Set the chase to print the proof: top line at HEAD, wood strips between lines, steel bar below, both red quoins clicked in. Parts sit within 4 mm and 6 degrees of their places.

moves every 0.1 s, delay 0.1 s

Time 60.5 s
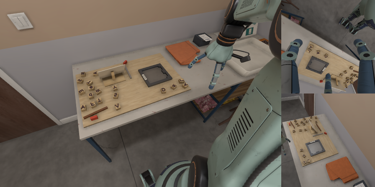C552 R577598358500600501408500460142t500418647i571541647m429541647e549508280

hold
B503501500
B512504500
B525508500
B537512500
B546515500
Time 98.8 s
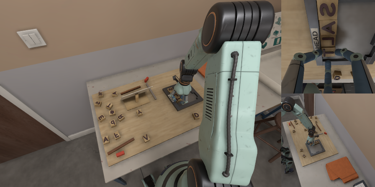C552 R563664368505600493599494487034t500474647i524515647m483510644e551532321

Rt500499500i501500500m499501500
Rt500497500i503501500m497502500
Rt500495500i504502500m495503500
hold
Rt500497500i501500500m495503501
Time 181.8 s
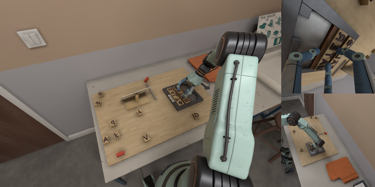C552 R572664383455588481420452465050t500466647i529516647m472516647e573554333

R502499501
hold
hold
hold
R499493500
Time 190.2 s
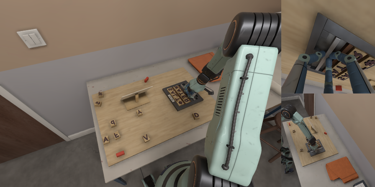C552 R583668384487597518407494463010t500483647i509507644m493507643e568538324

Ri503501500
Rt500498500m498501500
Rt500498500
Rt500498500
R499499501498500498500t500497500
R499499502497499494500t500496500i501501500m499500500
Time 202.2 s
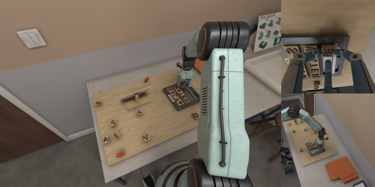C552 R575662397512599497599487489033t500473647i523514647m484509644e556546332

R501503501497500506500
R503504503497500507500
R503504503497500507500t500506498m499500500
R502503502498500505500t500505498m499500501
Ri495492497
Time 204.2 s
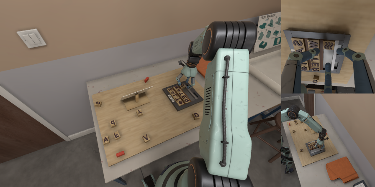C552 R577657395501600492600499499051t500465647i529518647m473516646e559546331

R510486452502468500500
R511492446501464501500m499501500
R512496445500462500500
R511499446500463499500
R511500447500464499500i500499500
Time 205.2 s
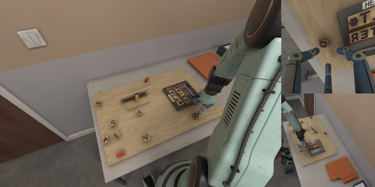C552 R587654346508600502541495591053t500465647i530517647m470517647e560518303

R501509494499496499500
R500506499
R500502500500500500500
hold
hold
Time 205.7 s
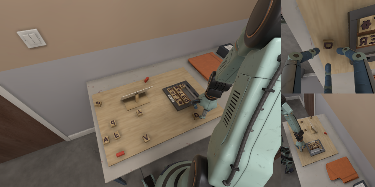C552 R588657343508600502535495594053t500465647i530517647m470517647e561519303

hold
R500505501
R500511501
R500516500
R500516500
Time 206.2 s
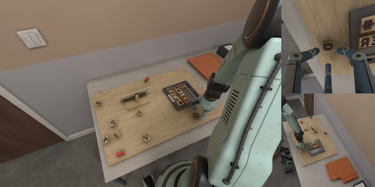C552 R588660343508600502535495594053t500465647i530517647m470517647e562520305

R500514500
R500511500t500506500i495497500m504497500
R500508500
R500504500i495497500m504497500
Rt500506500i495497500m504498500
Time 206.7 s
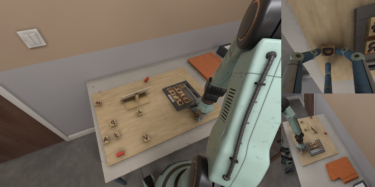C552 R588666343508600502535495594045t500470647i526515647m473515647e564524310

Rm504498500
Rt500503499i495497498m503498499
Rt500505497i492495496m505497497
Rm504498498
Rt500507498i493493497m505497498
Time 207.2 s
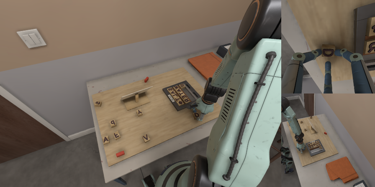C552 R588666343508600502535495594037t500473646i522515646m479512645e564525311

R500499500
R500493500i495492498
R500485502500501500500
R498477509500507500500
R497474518500514500500
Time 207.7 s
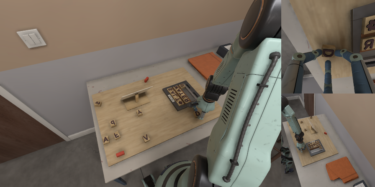C552 R588662344508600502537495593033t500473647i522515647m483510644e563523308

R495478531500524501500i495491497
R492484541501533501500
R491491547501537500500
R491495549500539500500
R491498549501540500500
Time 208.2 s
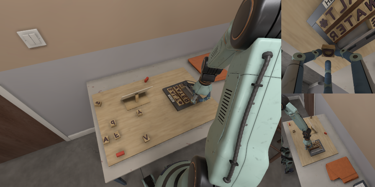C552 R584652363508600498579495561033t500473647i522515647m483510644e559523310

R491501547501538499500
R492503542501534499500
R494505537501530499500t500507498i495491498
R495508529501523499500
R496510521501517499500
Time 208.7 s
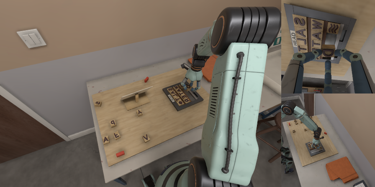C552 R580654386506600494600494502033t500473647i523515647m483510644e559535323

R498510512501510500500
R499509505501504500500
hold
hold
R500500499
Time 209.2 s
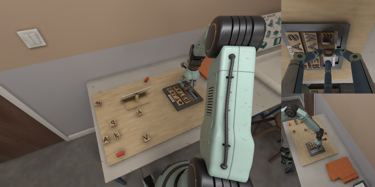C552 R579658390506600494599493489034t500473647i523514647m483510644e559541328

hold
R500500500
hold
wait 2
R500504500500500498500
R499508500501500496500
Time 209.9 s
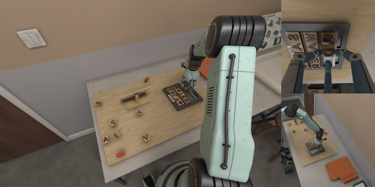C552 R579658390506600494599493489034t500473647i523514647m483510644e559541328

R499510500502499496500
R499508500502499496500
R499505500
R499502499
R498501499
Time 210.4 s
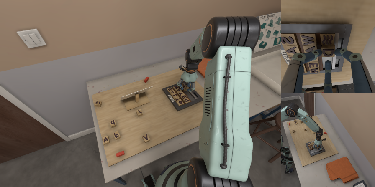C552 R579662390512599496599487490034t500473647i523514647m483510644e557542329

hold
R499502501499501502500
R500504502497501505500
R502505503496500507500
R503504503497500508500
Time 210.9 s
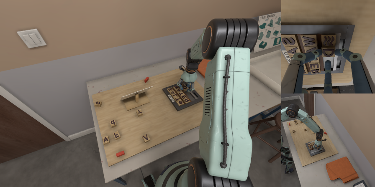C552 R578663391508600494599492489033t500474647i524515647m483510644e558544330

R502502502
R501501501499500502500
hold
hold
Rt500505498i495493497
R501499500t500502499i498498499
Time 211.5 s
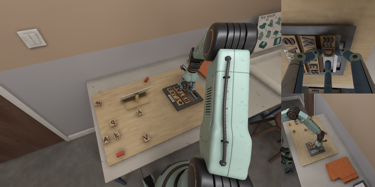C552 R579664391501600491599498489033t500474647i524515647m483510644e561547332

Rt500499500i501501500m499501500
Rt500497500i503502500m497502500
Rt500495500i504502500m495503500
hold
Rm496502501
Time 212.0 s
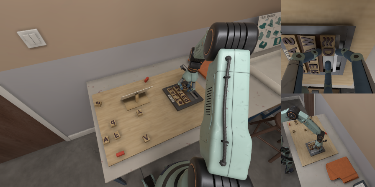C552 R579664391501600491599498489039t500471647i526516647m480511644e561547332

R500497500m498501501
R499491498500499500500i501500500
R496485494501496501500t500496500i503501499m496503501
R487482484500491501500t500497500m495503501
R477481475500485502500t500498500m494503502
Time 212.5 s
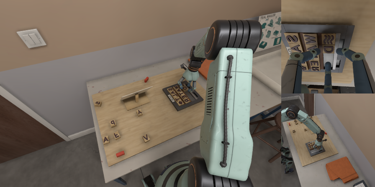C552 R578660390501600492600498492046t500467647i529517647m477513645e560544330

R467485468500479503500i501500500m496502501
R459489463500474503500i500499500
R454492461500472503500
R453494462500472504500
R453496463500472504500
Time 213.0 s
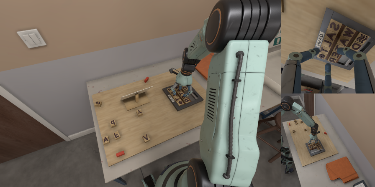C552 R560653373500600493595502532053t500465647i531518647m471517646e551528317

R452497464500471504500
R451497464500471504500
R451498464500472504500
R452499466501472504500
R451499466501472504500
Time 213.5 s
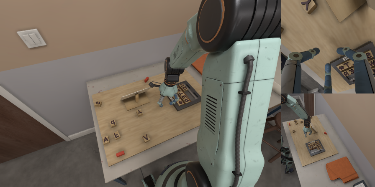C552 R534651354498600494565506575053t500465647i530517647m471517646e540519305

R450499466501472503500
R450499466501471503500
R449500467501471503500
R449500468501472504500
R449501468501472504500
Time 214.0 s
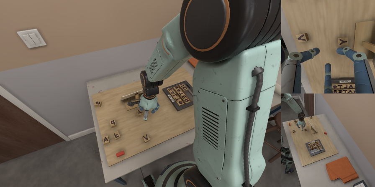C552 R507651335496600496517505598053t500465647i530517647m471517646e530516295

R449501469502472503500
R449501469502472503500
R448502470501472503500
R447503471502472503500
R448504473502473503500
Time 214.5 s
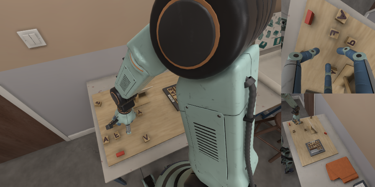C552 R479651318494600497464501593053t500465647i530517647m471517646e519516289

R452504476502476503500
R458505481501479503500
R466507487501484502500
R475508492501488501500
R485508497500493501500
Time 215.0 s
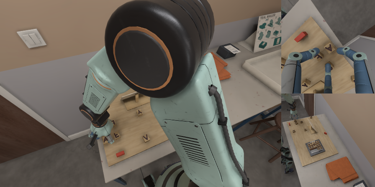C552 R456654306492600497429496571053t500465647i530517647m471517646e506521286

R493507499
R498504500500500501500
hold
hold
hold
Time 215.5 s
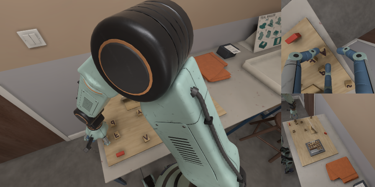C552 R451657305491600497425495566053t500465647i530517647m471517646e503523287

hold
R500505501
R501511501
R500516501
R500517500
R500515500
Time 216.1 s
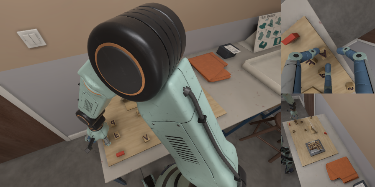C552 R452661305491600497425495566053t500465647i530517647m471517646e500525288

R500511500t500505500i495498500m504498501
R500507500
R500504500t500505500i495498500m504498500
Rt500505500i496497500m505497500
Rt500505500i496497500
